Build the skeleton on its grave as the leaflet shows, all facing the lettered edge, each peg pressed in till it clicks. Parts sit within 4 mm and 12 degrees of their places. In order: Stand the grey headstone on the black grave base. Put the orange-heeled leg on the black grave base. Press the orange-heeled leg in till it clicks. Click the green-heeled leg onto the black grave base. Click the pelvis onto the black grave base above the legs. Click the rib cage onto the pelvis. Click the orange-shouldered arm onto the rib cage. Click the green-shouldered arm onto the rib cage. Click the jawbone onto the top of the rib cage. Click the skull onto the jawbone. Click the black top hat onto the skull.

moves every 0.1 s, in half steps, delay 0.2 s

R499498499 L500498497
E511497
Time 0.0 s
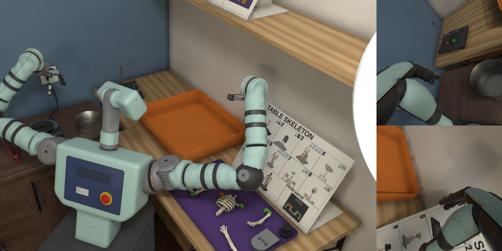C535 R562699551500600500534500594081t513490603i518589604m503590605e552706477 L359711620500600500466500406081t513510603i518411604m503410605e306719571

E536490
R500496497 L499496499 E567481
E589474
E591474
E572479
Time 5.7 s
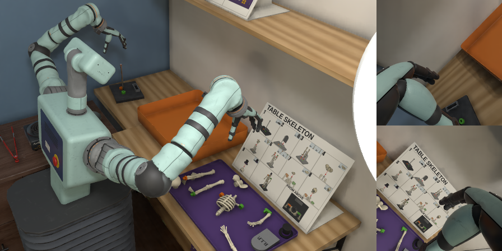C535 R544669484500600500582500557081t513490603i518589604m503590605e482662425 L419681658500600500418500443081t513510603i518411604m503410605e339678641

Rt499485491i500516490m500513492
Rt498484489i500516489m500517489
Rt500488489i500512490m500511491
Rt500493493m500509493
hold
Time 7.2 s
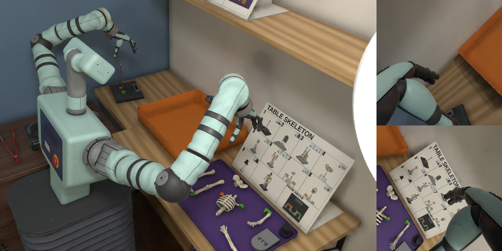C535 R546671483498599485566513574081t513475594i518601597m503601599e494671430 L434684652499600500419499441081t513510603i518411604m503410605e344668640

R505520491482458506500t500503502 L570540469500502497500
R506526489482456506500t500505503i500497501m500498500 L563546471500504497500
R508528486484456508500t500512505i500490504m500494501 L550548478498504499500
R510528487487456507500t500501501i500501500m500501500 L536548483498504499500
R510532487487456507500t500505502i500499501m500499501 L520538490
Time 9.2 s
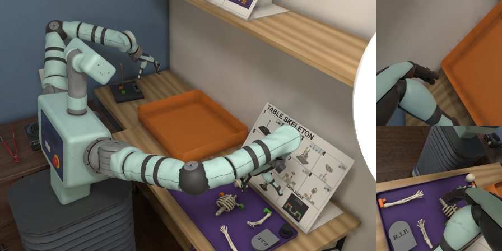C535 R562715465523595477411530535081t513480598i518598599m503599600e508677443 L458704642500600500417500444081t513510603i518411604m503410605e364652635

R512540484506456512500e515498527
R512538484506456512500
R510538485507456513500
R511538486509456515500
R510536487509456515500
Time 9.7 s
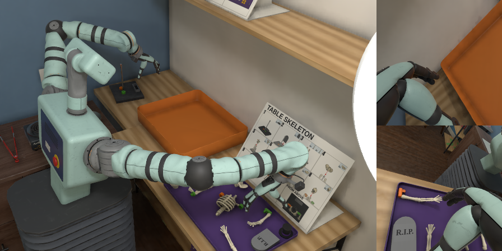C535 R566727460516598492401516496081t513480598i518598599m503599600e512678449 L458704642500600500417500444081t513510603i518411604m503410605e364652635

R509536489509458515500
R509534489509458515500
R507532491512456514500
R505532494510460513500
R502530497509466512500
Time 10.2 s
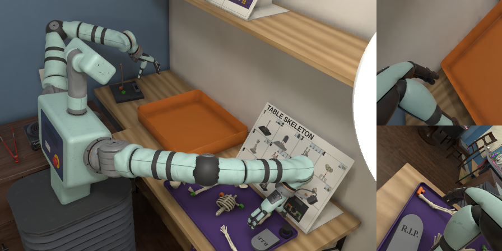C535 R568737458503600505408505461081t513480598i518598599m503599600e516682456 L458704642500600500417500444081t513510603i518411604m503410605e364652635

R500522497505476509500
R498514499503486505500
hold
hold
R496496499
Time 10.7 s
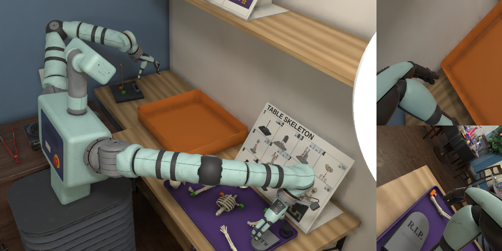C535 R569744457492599511420500440081t513480598i518598599m503599600e519687462 L458704642500600500417500444081t513510603i518411604m503410605e364652635

hold
R497498500
hold
hold
L496496499
hold
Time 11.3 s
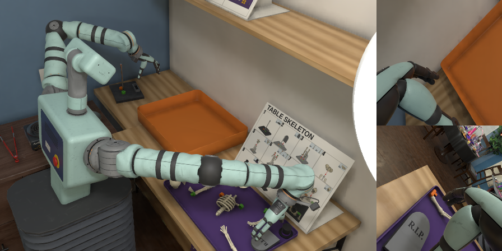C535 R569745457492599511420500440081t513480598i518598599m503599600e519687462 L458704642500600500417500444081t513510603i518411604m503410605e364652635

hold
L497496500
hold
R496502502
R495516503500498500500
R493532505
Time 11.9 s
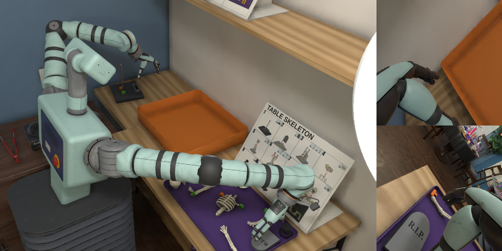C535 R569745457492599511420500440081t513480598i518598599m503599600e519688462 L458703642500600500417500444081t513510603i518411604m503410605e364652635

R492546507
R492550507
R493544505
R493532505
R495518503
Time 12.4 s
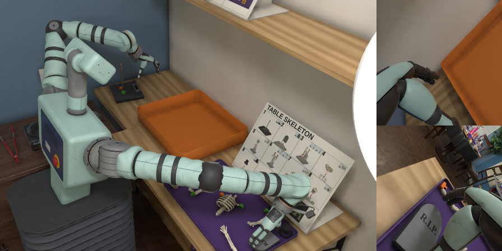C535 R568756459492599511421500439081t513480598i518598599m503599600e519693462 L458703642500600500417500444081t513510603i518411604m503410605e364652635

R494508501
hold
hold
R497496500t500502501m500498501
Rt500505502i500497502m500496503
Rm500496503
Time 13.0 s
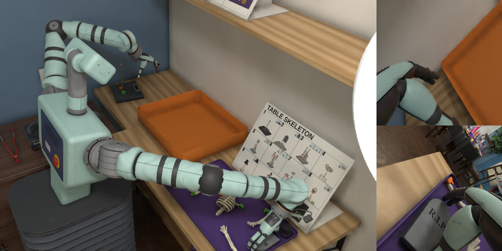C535 R568761459492599511421500439081t513481598i518598599m503598600e519696462 L458703642500600500417500444081t513510603i518411604m503410605e364652635

Rt500503502i500497503m500496503
Ri500496502m500495503
Ri500494504m500494503
Rt500502501i500493503m500494501
Rt500505502m500494500
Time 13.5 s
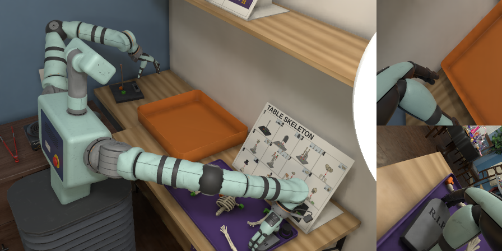C535 R568761459492599511421500439081t513485601i518592602m503592605e519696462 L458703642500600500417500444081t513510603i518411604m503410605e364652635

Ri500496501m500495500 L497498500
Rt500499500i500501500m500499501
Rt500507502i500496501m500496501
Rt500516503i500490503m500493501
Rt500523504i499485504m500491501
Ri499486503m500490501
hold
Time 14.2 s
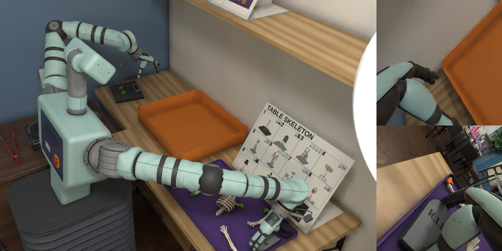C535 R568761459492599511421500439081t513488602i518589604m503588605e519696463 L458703642500600500417500444081t513510603i518411604m503410605e364652635

hold
R494488495 L498496499496496499500t500495501i500505501m500505500
R491472493503498500500 L498496499490490497500t500490501i500510501m500511500
R482452494507492498500 L496490499484484495500t500489501i500512501m500512500
R471436498514486495500 L492484497475478493500t500488500i500511500m500512500
R460432512523480490500 L488476493470474489500t500489500i500511500m500512500
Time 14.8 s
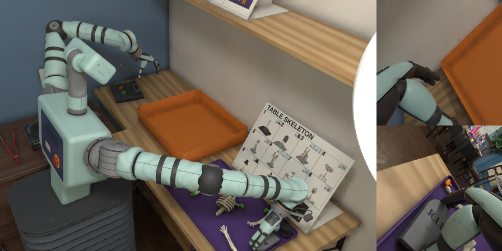C535 R567757459492599512422502438081t513489603i518589604m503588605e517691457 L458703641501600495421498439072t513503605i518419606m503418605e364652635

R455436528531476486500 L487470490469472488500t500489500i500511500m500512500e488510506
R450442542537474486500 L487468490467472490500t500488500i500511500m500512500
R447446555541476486500 L489470489465472490500t500495500i500502500m500501500
R445452564543480488500 L490470487467472490500t501483497i500509498m500505499
R443456570541486489500 L491470485467472490500t500499500i500503500m500503500
